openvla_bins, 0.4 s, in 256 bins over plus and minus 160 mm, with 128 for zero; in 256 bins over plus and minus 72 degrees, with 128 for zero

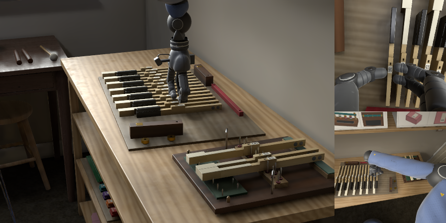R 42 -40 1867, 1 93 37, -24 -35 90, 14, tips 0 -19 159, 15 18 160, -15 18 161. Base. Camera 714, -1 -93 -37

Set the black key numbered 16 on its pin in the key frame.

128 129 130 128 128 128 24 128 128 128 128 128 128 128 128 128 128 128 128
